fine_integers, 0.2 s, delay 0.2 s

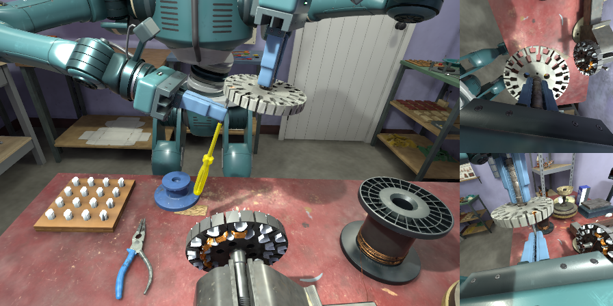R 448 68 262, 10 95 -30, 99 -8 6, 3. L 434 144 320, -2 -13 -99, 91 -41 4, 17. Base. Camera 844 77 432, -85 3 -53, 0 100 4
44764,6819,26206,-14861,-14240,-11493,324,43361,14429,31973,25543,16451,-1345,1695,0,0,0

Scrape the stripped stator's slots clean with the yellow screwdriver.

44968,7217,26703,-14815,-14337,-11505,35,43287,14316,32512,25433,16430,-1354,0,-5,12,0
